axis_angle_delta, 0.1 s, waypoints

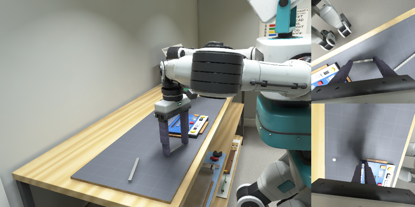R 453 -105 39, 0 0 -100, -99 16 0, 10. L 412 183 28, 0 0 -100, 46 89 0, 88. Base. Camera 258 874 408, 28 -91 -31, -96 -27 -8

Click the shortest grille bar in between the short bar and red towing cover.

right position: 0.0 0.0 -0.1; gripper: 1.8
left position: 0.0 0.0 0.0; gripper: 4.8
base: 0.0 0.0 0.0
